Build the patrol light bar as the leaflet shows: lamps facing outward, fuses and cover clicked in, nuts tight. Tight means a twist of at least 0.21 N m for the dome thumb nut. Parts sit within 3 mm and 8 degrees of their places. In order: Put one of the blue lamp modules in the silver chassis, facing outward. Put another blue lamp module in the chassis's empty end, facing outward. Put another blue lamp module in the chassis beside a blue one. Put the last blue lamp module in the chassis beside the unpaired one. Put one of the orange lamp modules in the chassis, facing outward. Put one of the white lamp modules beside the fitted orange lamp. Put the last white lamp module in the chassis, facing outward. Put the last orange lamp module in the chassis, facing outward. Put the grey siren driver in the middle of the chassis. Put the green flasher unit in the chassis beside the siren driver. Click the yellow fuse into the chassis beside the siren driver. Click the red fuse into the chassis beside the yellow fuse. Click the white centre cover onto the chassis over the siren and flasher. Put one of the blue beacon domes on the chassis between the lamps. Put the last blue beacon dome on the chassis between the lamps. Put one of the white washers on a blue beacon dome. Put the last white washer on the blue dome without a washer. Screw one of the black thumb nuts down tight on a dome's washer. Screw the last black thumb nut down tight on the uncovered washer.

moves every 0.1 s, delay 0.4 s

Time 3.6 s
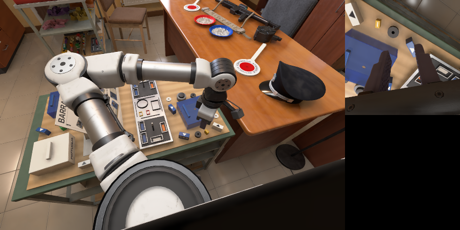C555 R529628323501600500460500408034e439566313

R497525501
R500511500
hold
R500500500
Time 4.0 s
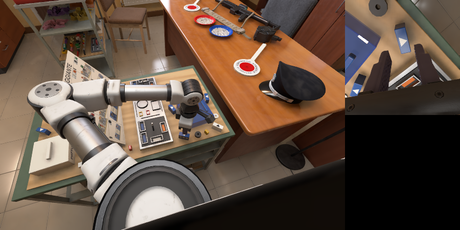C555 R518649327501600499475500403034e431577305

hold
R500501500
R500508500
R500516500
R501520499
R501520500
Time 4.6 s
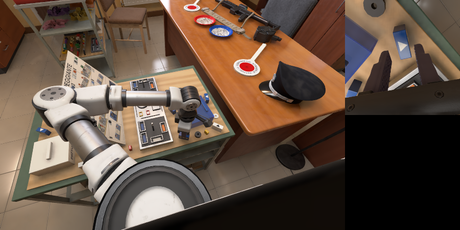C555 R518652327501600500475500403034e431578305

R500515500500500501500
R499511499500500501466
R500506500500500500500
R500504500
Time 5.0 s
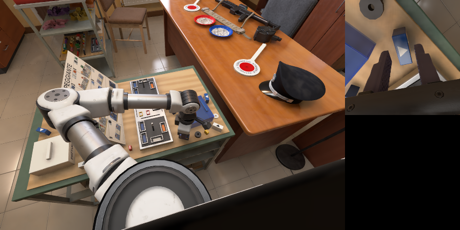C555 R518658327501600500475500403034e432582306

hold
hold
hold
R500493500
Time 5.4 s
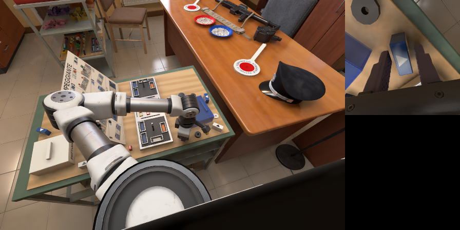C555 R518662327500600500475500403030e432583306

R499484500
R495470502500503500500
R488459503500507500500
R474451506500515500500e480471474
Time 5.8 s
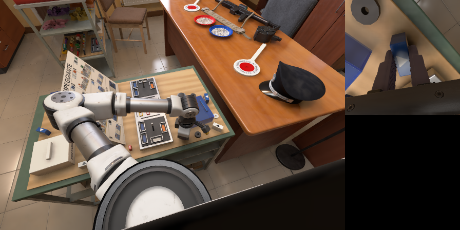C555 R518662327500600500475500403019e432583306

R460450510499523500500e474473462
R447452513499531500500e471475451
R440459515500536500500e473481447
R436475515500538500500e476494448
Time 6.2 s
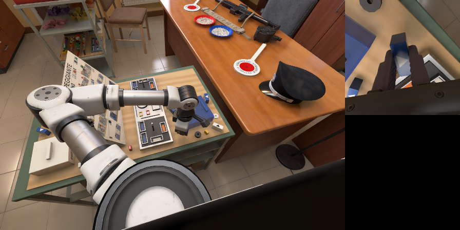C555 R513646328500600501465501406019e427573301

R435494515500538501500
R442518513500534501500
R451535511500529501500
R466545508500520501500
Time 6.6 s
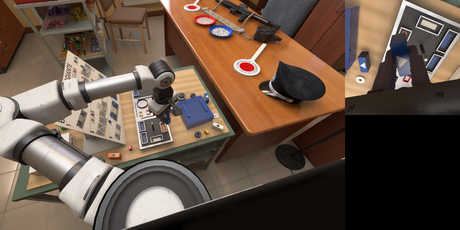C555 R489630334501600500425501434019e416566280

R479546505500512501500
R491537502
R498524500500502500500
R500511500
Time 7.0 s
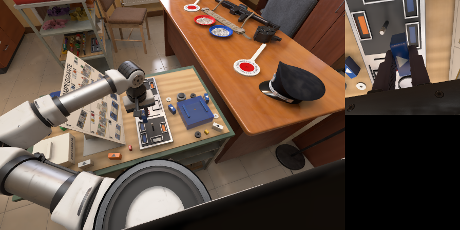C555 R469641338501600500405500469019e412573268

hold
hold
hold
R500501499
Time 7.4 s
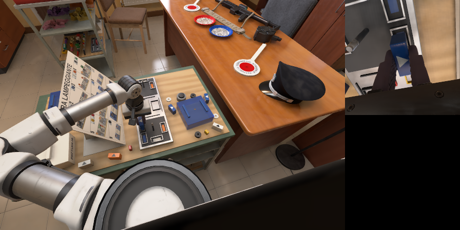C555 R467652339500600500403500474019e412578268

R500503498501500500500
R500505498
R500507499
R500508500
R500508501
hold
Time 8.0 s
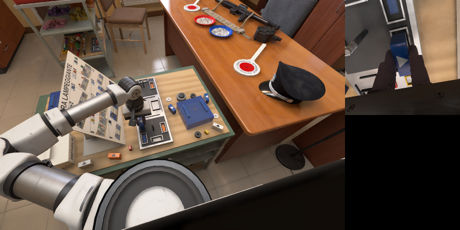C555 R467653338500600501403500474019e412579267

R500502500
hold
hold
R500501500500500500513
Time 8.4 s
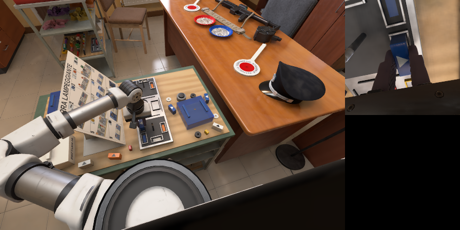C555 R467656338500600501403500474019e412580268

R500500500
hold
hold
hold
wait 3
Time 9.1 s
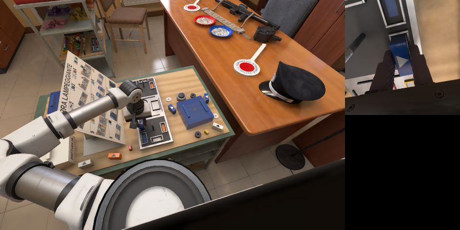C555 R467656338500600501403500474032e412580268

R500492500500500500527e500500499
R500482500
R501470501500498500500
R502462502500496500500
R508467506500488500500
R514478511500479500500
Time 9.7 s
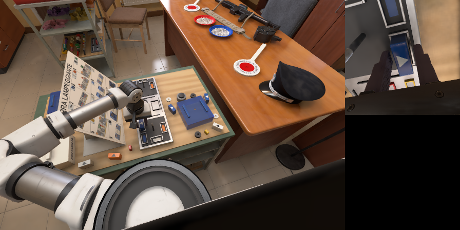C555 R467654338500600501403500474032e412580267

R522490518500468500500
R527497522500459500500
R531500524500454500500
R531500524500453499500
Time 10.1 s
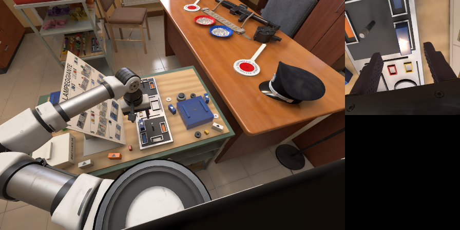C555 R469641340500600501407500462059e412573271

R532500525500452499500
R532501525500452500500
R532502525501452500500
R531506524501453500500
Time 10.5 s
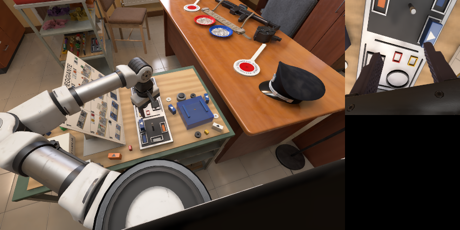C555 R480639349500600500444500417059e418573286

R529517522501456500500e521514529
R525528520500462500500
R518529514500473500500
R511522509501483500500
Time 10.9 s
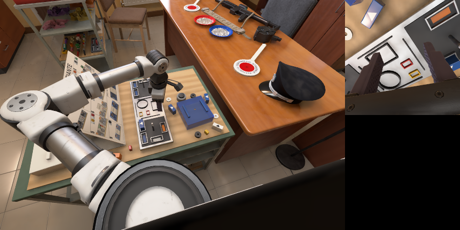C555 R492640358500600500500500400059e425573297

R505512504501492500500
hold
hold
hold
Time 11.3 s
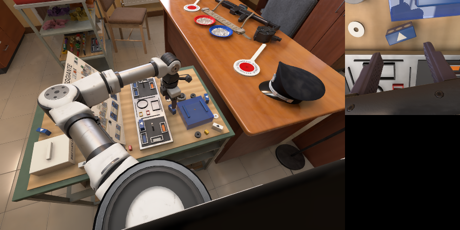C555 R503650366500600499554499416059e434580309

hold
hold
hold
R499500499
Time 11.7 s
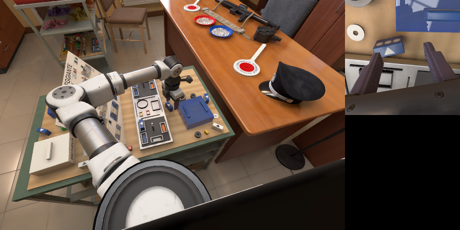C555 R503652367500600500558500418059e435581309

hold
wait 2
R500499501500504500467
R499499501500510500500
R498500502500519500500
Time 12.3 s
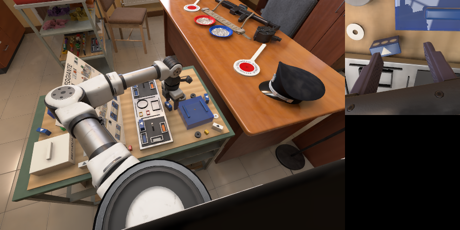C555 R503652367500600500557500418059e434581309

R497501503500527500500
R496500505500536500500
R495500506500541500500
R495500506500544500500
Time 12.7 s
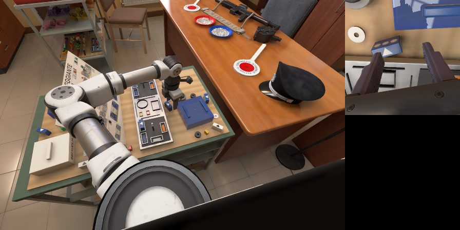C555 R503652367500600500545500411042e434580309

R495500505500544500500
R495500505500545500500e500501500
R495500505500544500500
R496500505499539500500
